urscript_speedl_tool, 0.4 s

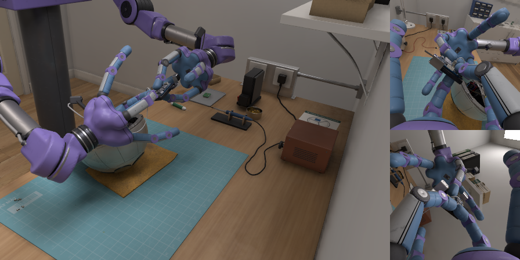R -84 326 726, 66 -30 69, 52 -47 -71, 0, tips 0 -9 163, 116 0 177, 0 9 164, -115 0 177. L -60 329 758, -59 21 -78, -55 -81 21, 4, tips 0 13 179, 116 0 177, 0 -11 178, -115 0 177. Camera 1336, 4 50 86, 100 -8 0

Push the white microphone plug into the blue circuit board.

speedl(in_tool([0.005, 0.000, 0.008, 0.07, 0.00, 0.08]), a=5) # right
rq_move(255) # right
set_thumb([0.000, 0.000, 0.000]) # right
set_index([0.000, 0.000, 0.000]) # right
set_middle([0.000, 0.000, 0.000]) # right
set_ring([0.000, 0.000, 0.000]) # right
speedl(in_tool([-0.004, -0.002, -0.006, -0.09, 0.08, -0.05]), a=5) # left
rq_move(255) # left
set_thumb([0.000, 0.000, 0.000]) # left
set_index([0.000, 0.000, 0.000]) # left
set_middle([0.000, 0.000, 0.000]) # left
set_ring([0.000, 0.000, 0.000]) # left
